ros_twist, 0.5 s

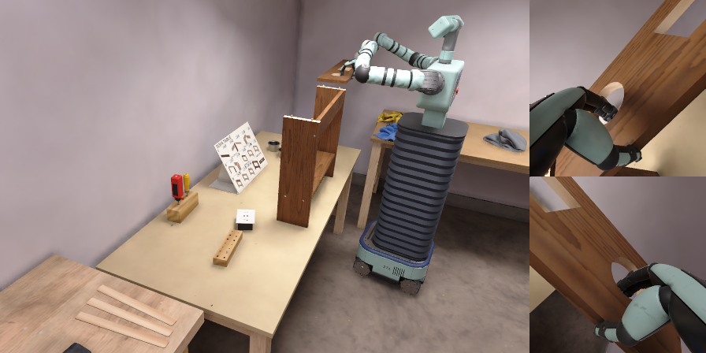R 532 -310 1286, -1 0 -100, 99 11 -1, 40, tips 14 15 104, 19 67 105, 5 68 105. L 490 58 1286, 1 0 -100, -99 -10 -1, 40, tips 13 -14 104, 16 -66 105, 5 -66 106. Base. Camera -206 2222 1787, 44 -77 -47, -86 -51 4

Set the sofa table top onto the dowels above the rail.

right_twist: {linear: {x: -0.078, y: 0.178, z: 0.083}, angular: {x: 0.02, y: -0.03, z: -0.17}}
right_gripper: {position: 0.025}
right_thumb: {thumb_x: 0.000, thumb_y: 0.000, thumb_z: 0.000}
right_index: {index_x: -0.001, index_y: 0.002, index_z: 0.004}
right_middle: {middle_x: -0.001, middle_y: -0.002, middle_z: -0.001}
left_twist: {linear: {x: -0.016, y: 0.183, z: 0.085}, angular: {x: 0.01, y: -0.03, z: -0.16}}
left_gripper: {position: 0.025}
left_thumb: {thumb_x: 0.000, thumb_y: 0.000, thumb_z: 0.000}
left_index: {index_x: 0.000, index_y: 0.000, index_z: 0.000}
left_middle: {middle_x: -0.002, middle_y: 0.001, middle_z: -0.002}
cmd_vel: {linear: {x: 0.000, y: 0.000}, angular: {z: 0.000}}
